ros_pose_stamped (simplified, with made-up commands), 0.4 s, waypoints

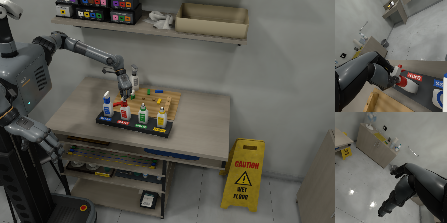R 391 -409 1390, 0 0 -100, 100 0 0, 96, tips 17 -13 122, 29 106 123, 6 107 125, -18 107 121. L 399 425 1033, 2 1 -100, -69 73 -1, 6, tips 25 -33 123, 25 -61 126, 6 -49 122, -14 -43 56. Base. Camera 858 -987 2051, -11 79 -61, 99 16 4
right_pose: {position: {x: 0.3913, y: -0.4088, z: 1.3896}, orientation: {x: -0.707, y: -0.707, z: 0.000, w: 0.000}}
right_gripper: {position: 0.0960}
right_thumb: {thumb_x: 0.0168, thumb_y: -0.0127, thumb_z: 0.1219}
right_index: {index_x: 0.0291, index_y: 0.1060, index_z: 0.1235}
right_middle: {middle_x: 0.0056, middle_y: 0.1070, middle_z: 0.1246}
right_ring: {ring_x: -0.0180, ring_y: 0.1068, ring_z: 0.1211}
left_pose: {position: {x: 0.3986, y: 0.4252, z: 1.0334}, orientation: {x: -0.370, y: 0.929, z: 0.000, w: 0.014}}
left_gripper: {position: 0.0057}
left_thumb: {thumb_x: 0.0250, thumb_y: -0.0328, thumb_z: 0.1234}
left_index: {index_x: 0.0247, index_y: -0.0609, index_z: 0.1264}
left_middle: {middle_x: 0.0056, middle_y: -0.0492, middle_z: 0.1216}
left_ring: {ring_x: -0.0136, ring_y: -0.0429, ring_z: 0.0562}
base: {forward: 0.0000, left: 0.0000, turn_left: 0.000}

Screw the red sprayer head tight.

right_pose: {position: {x: 0.3905, y: -0.4091, z: 1.3897}, orientation: {x: -0.707, y: -0.707, z: 0.000, w: 0.000}}
left_pose: {position: {x: 0.3972, y: 0.4248, z: 1.0333}, orientation: {x: -0.397, y: 0.918, z: 0.004, w: 0.007}}
left_gripper: {position: 0.0000}
left_thumb: {thumb_x: 0.0194, thumb_y: -0.0538, thumb_z: 0.1149}
left_index: {index_x: 0.0232, index_y: -0.0460, index_z: 0.1209}
left_middle: {middle_x: 0.0056, middle_y: -0.0472, middle_z: 0.1203}
left_ring: {ring_x: -0.0135, ring_y: -0.0429, ring_z: 0.0561}
